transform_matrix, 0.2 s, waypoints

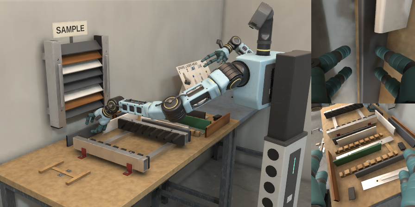R 468 -149 322, 5 88 -48, 98 -13 -13, 112, tips 19 -66 131, 19 66 131, -19 66 131, -19 -66 131. L 642 573 58, 73 16 -67, -65 -15 -74, 34, tips 19 25 131, 19 -25 131, -19 -25 131, -19 25 131. Base. Camera -804 1476 694, 70 -65 -29, -68 -74 1
right matrix: 0.173 0.984 0.051 0.468 0.464 -0.127 0.877 -0.149 0.869 -0.128 -0.478 0.322; gripper: 0.112; thumb: 0.019 -0.066 0.131; index: 0.019 0.066 0.131; middle: -0.019 0.066 0.131; ring: -0.019 -0.066 0.131
left matrix: 0.223 -0.651 0.725 0.642 -0.975 -0.151 0.165 0.573 0.002 -0.744 -0.668 0.058; gripper: 0.034; thumb: 0.019 0.025 0.131; index: 0.019 -0.025 0.131; middle: -0.019 -0.025 0.131; ring: -0.019 0.025 0.131
base: 0.000 0.000 0.000

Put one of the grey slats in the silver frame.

right matrix: 0.173 0.984 0.051 0.468 0.463 -0.127 0.877 -0.149 0.869 -0.128 -0.478 0.322
left matrix: 0.225 -0.652 0.724 0.642 -0.974 -0.151 0.167 0.572 0.001 -0.743 -0.669 0.046; thumb: 0.019 0.026 0.131
